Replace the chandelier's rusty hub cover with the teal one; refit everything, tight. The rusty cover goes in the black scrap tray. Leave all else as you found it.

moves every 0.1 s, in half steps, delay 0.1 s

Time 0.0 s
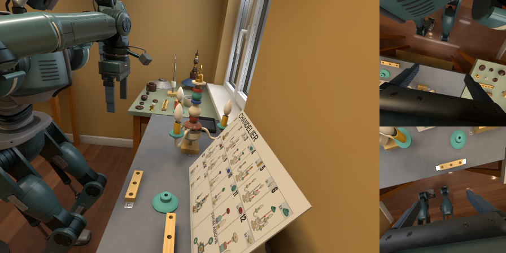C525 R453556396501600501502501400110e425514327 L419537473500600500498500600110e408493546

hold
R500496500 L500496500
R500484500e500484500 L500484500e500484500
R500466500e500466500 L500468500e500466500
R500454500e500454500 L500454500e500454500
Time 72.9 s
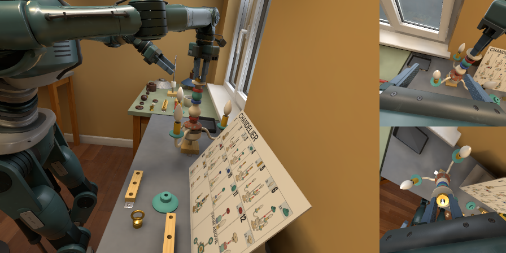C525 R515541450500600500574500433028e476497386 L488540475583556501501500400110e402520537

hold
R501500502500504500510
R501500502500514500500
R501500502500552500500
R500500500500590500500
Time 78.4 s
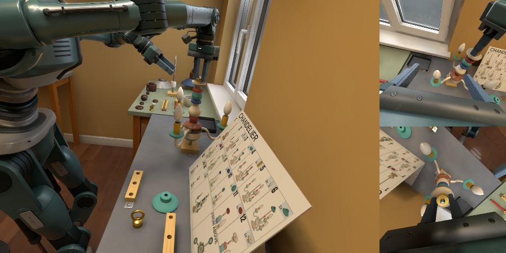C525 R515541450500600500411500546028e475495386 L488540475583556501501500400110e402520537

R500500500501386502500
R500500500501386502500
R502500499500388503500
R502500499500388503500
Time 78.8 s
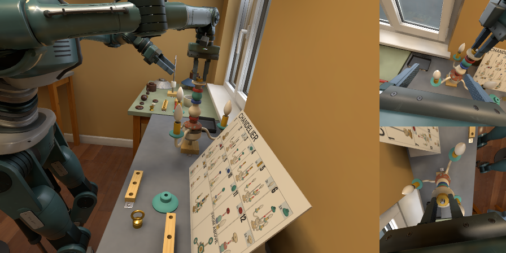C525 R515541450500600500406500465028e475496386 L488540475583556501501500400110e402520537

R502500499501388502500
R502500499501386502500
R502500499500386500500
R502500499500388500500
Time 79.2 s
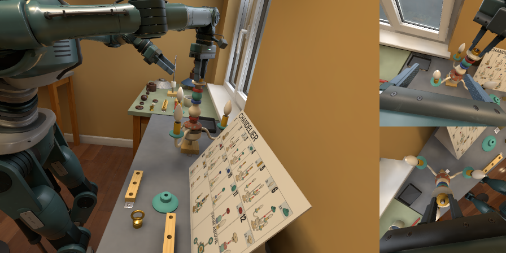C525 R515541450500600500471500404028e476496386 L488540475583556501501500400110e402520537

R502500499498388501500
R503500500500388500500
R503500500500386500500
R503500500500394500500
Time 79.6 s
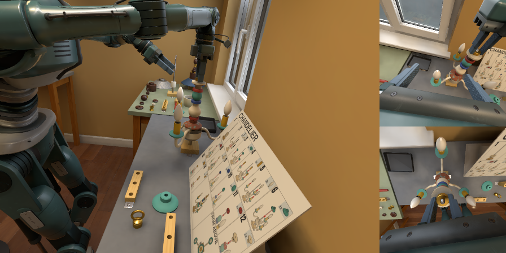C525 R515541450500600500551500414028e476497386 L488540475583556501501500400110e402520537

R501500502500434500500
R501500502500476500500
hold
hold
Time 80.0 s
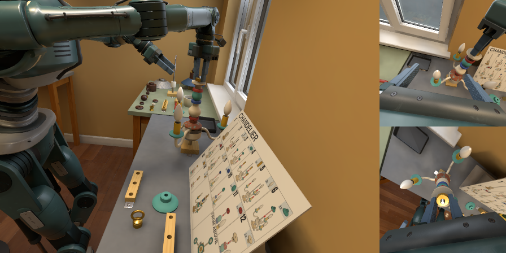C525 R515541450500600500574500433028e476497386 L488540475583556501501500400110e402520537

R501500502500504500510
R501500502500514500500
R500500500500550500500
R500500500500588500500
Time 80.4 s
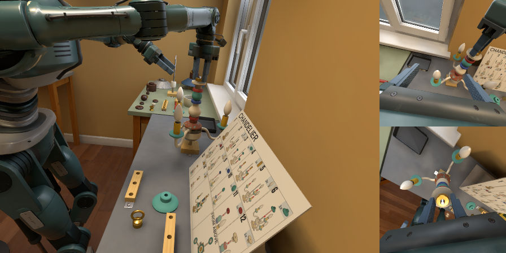C525 R515541450500600500568500427038e476497386 L488541475583556501501500400110e402520537

R500500500500608500500
R498500501500610500500
R500500500499610498500
R500500500499610498500
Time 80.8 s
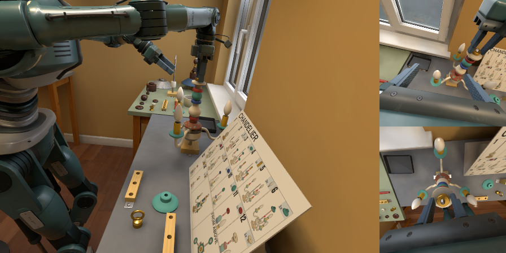C525 R515541450500600500498500400038e476496386 L488540475583556501501500400110e402520537

R500500500500610500500e497490500
R500500500500610500500
R500500500499610498500
R500500500499610498500
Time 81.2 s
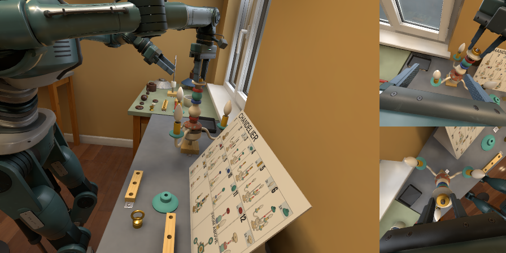C525 R515541450500600500427500432038e475495387 L488540475583556501501500400110e402520537

R500498500502610499500
R500500500502610499500
R500500500499610498500
R500500500499602498500
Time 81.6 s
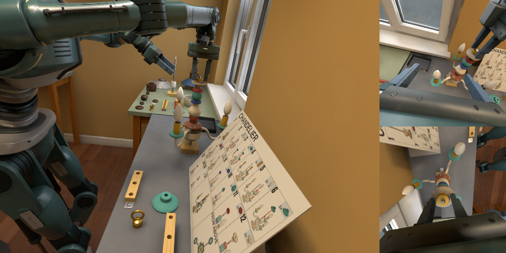C525 R515541450500600500400500506038e475494386 L488540475583556501501500400110e403520537

R500500500500566500500
hold
R500500500500504500500
hold
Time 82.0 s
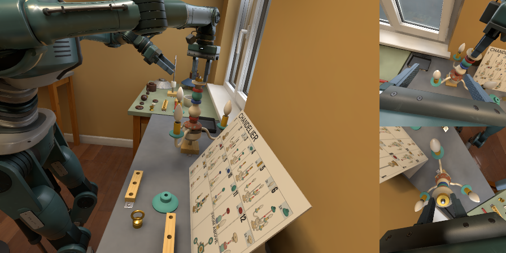C525 R515541450500600500410500544038e475494386 L488540475583556501501500400110e403520537

hold
R500500500500496500462
R500500500500486500500
R500500500500450500500
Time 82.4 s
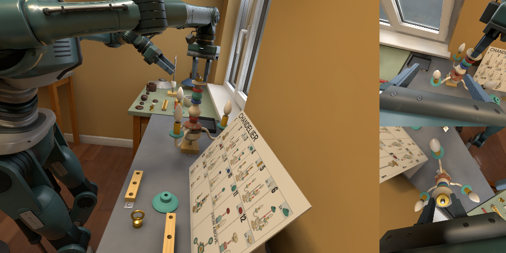C525 R515541450500600500409500542030e475494386 L488540475583556501501500400110e403520537

R500500500501412502500
R500500500500392503500
R502498499500388500500
R502498499500390500500
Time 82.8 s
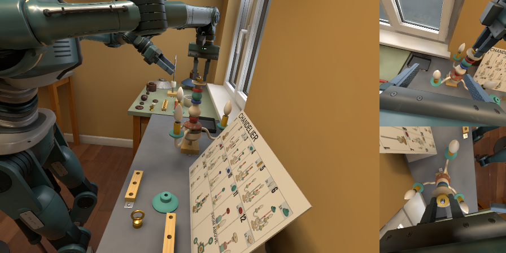C525 R515541450500600500402500480029e475495386 L488540475583556501501500400110e402520537

R502498499501390502500
R502498499501390502500
R502496499498390501500
R502496499498390501500
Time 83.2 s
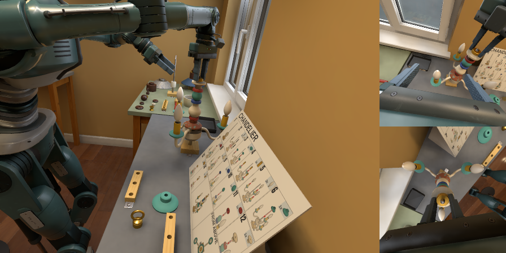C525 R515541450500600500447500415029e476496386 L488540475583556501501500400110e402520537

R502496499500388500500
R502496499500388500500
R503494500500388500500
R503494500500390500500
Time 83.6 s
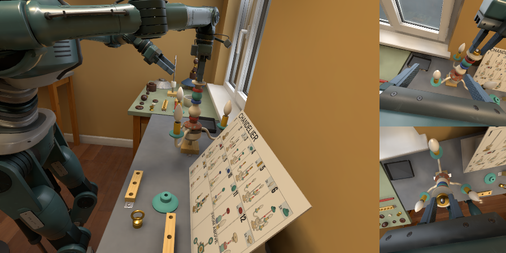C525 R515541450500600500525500403029e476496386 L488540475583556501501500400110e403520537

R503494500500398500500
R501494502500434500500
hold
R500498500500496500500
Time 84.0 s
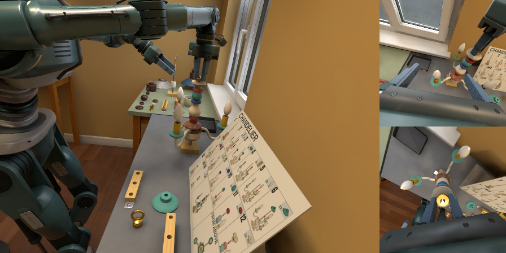C525 R515540450500600500575500434029e475496386 L488540475583556501501500400110e403520537

R500500500
hold
R500498500 L500500500500500500460
R500488500 L500500497500500500460
R500476500 L502500493500500500461
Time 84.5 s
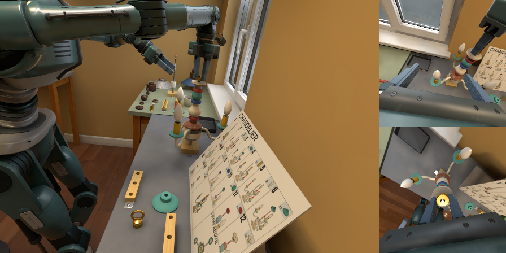C525 R515540450500600500575500434029e475496387 L488541475583556501501500400103e403520537

R500466500 L505500489
R499460496 L505502484
R497462482500508500500 L508502477
R495472462500516500500 L510502470
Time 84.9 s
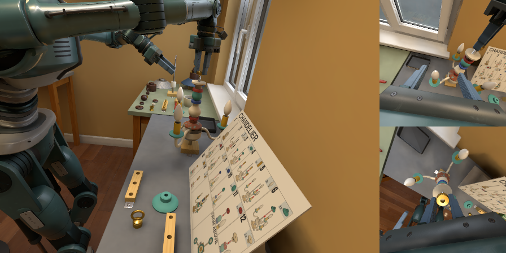C525 R515533449500600500575500433029e475492386 L489541472583556501501500400068e407521535

R493488433500518500500 L512502466
R490500411501518502500 L513504463
R487506398501518502500 L513504463
R485506392498520501500e514498376 L513502463
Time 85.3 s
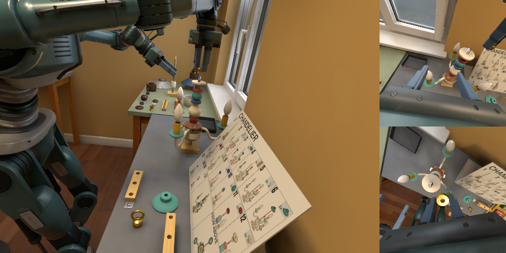C525 R513530434501600501565500424029e481491364 L491542465583556501501500400068e415523531

R484506390498520501500 L514502465
R484506390498520501500 L514504465
R487508391500518503500 L514504465
R487506391500518503500 L515502467
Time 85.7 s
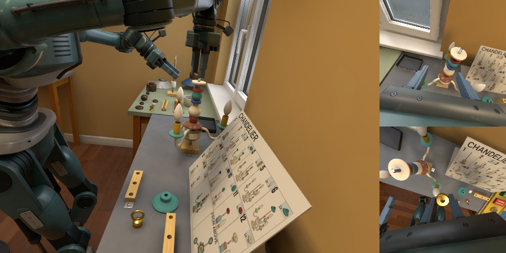C525 R510532411501600500553500415029e480492340 L494542458583556501501500400068e423524525

R485506392498518501500 L519504469
R485506392500520500500 L523506474
R487506393500520500500 L525506480
R487506393498518501500e454510410 L524504482
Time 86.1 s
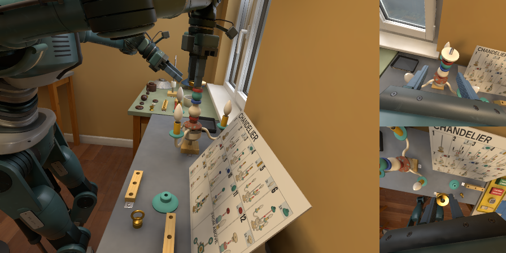C525 R507533388500600501541500409029e474495319 L499543451583556501501500400068e429525520

R487504393498518501500e450508418 L525504487
R485504392498518501500 L527506493
R485506392500518500500 L528506494
R487504393500518500500 L528506497
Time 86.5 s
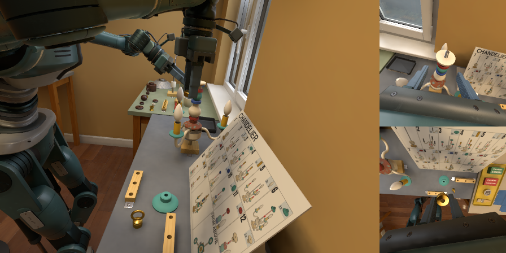C525 R504534365500600500529500404029e462498302 L504544449583556501501500400068e432525517

R487504393498520501500 L523504498
R487504393498520501500 L520504500
R485506395500518500500 L514502499
R485506395500518500500 L508502501
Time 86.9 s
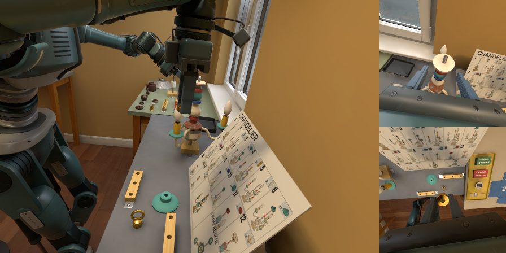C525 R502535342500600500515500401029e449503289 L509545449583556501501500400068e433526515

R487506401498518501500 L504500499
R489504414498520501500
R492502439498520501500
R495502462500518500500
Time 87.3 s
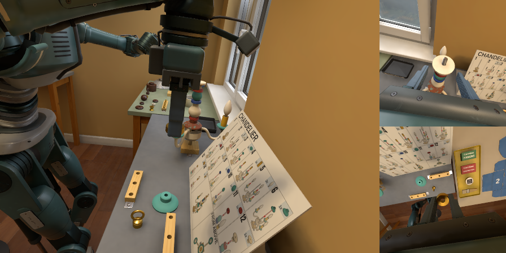C525 R499536322500600500500500400029e439506283 L510545449583556501501500400068e434526515

R499502481
R501500494
hold
hold
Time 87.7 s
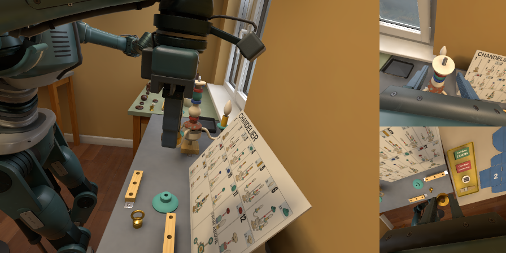C525 R499537319500600500494500400029e437507283 L510545449583556501501500400068e434526515

hold
L507500500
L516500501
L526500501
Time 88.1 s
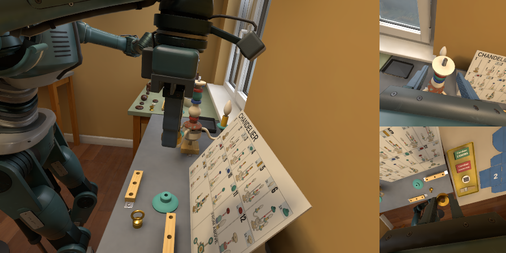C525 R499537319500600500495500400029e437507283 L512545449583556501501500400068e434526514

L531502502
L528502502
L518500501
L510498500
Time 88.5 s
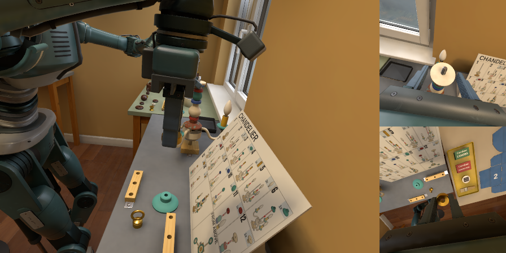C525 R499537319500600500495500400029e437507283 L517546449583556501501500400068e435525513

hold
L500500500
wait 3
L500500500500500500460
L500500500500500500460
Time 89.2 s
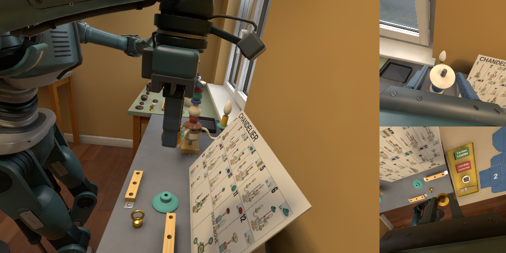C525 R499537319500600500495500400029e437507283 L518546449583556501501500400068e436525513

L500500500500500500460
L500500500500500500460
L500500500500500500490
L500500500500500500490
L500494500500500500490
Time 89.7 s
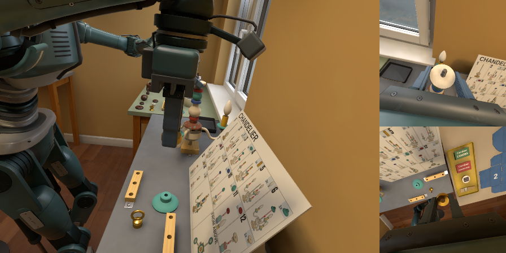C525 R499537319500600500495500400029e437507283 L518546449583556501501500400055e436525513

L500484500
L500464500
L499446498
L493436498
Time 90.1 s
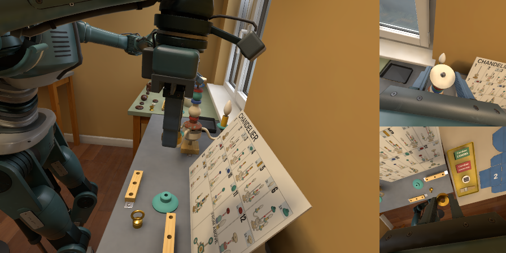C525 R499537319500600500495500400029e437507283 L518537449583556501501500400055e436522513

L488432497
L464448492
L432476485
L413510479
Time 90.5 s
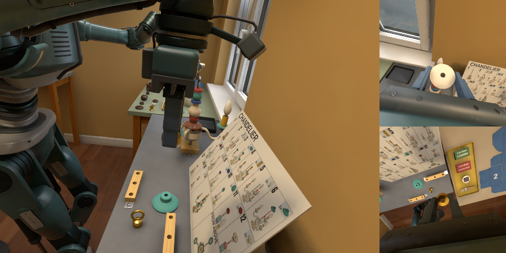C525 R499537319500600500495500400029e437507283 L510528447583556501501500400055e437516513

L412536478
L433564482
L461588487
L483602490
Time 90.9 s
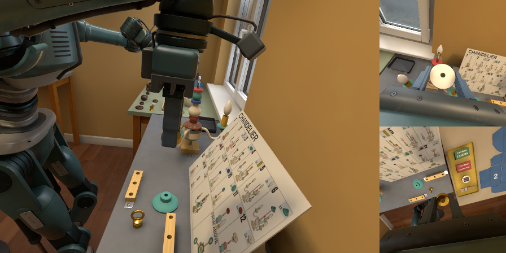C525 R499537319500600500495500400029e437507283 L496540443583556501501500400055e435523514

L494608492
L499608496
L499608496
L499606496
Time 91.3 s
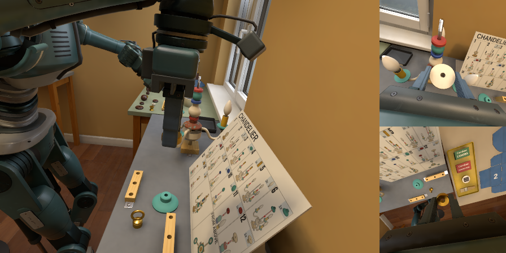C525 R499537319500600500495500400029e437507283 L495566442583556501501500400055e431535514

L499606496
L500606497
L500606497
L499606498
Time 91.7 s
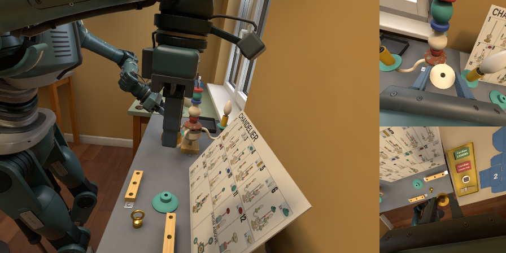C525 R499537319500600500495500400029e437507283 L495586441583556501501500400055e428546511

L499606498
L500600500
L500594500
L500576500
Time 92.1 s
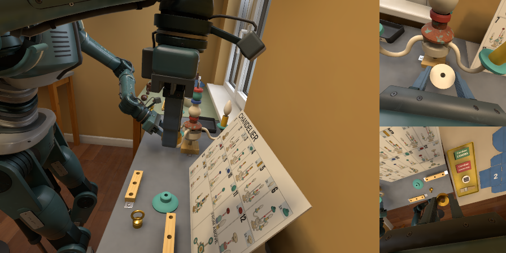C525 R499537319500600500495500400029e437507283 L495610441583556501501500400055e424555507

L499552498
L498532501
L498520501
L500512500
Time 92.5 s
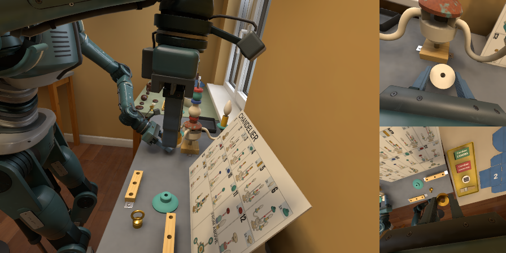C525 R499537319500600500495500400029e437507283 L495617441583556501501500400055e423558505

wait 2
R500500500
hold
L500502500500500500514
hold
